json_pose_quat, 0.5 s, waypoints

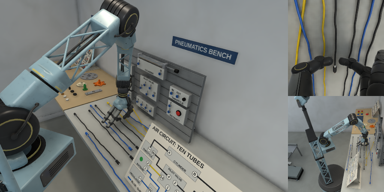R 698 -61 37, -3 2 -100, -84 55 4, 15, tips 0 -20 158, 30 123 159, 0 18 160, -30 123 159. Base. Camera -202 -471 769, 84 25 -49, 31 -95 5
{"arm": {"position": [0.698, -0.061, 0.037], "rotation": [0.011, 0.477, -0.879, -0.016], "gripper": 0.015, "thumb": [0.000, -0.020, 0.158], "index": [0.030, 0.123, 0.159], "middle": [0.000, 0.018, 0.160], "ring": [-0.030, 0.123, 0.159]}, "base": [0.000, 0.000, 0.000]}

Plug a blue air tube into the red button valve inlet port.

{"arm": {"position": [0.694, -0.067, 0.011], "rotation": [0.009, 0.477, -0.879, -0.014], "index": [0.030, 0.125, 0.157], "ring": [-0.030, 0.125, 0.157]}}
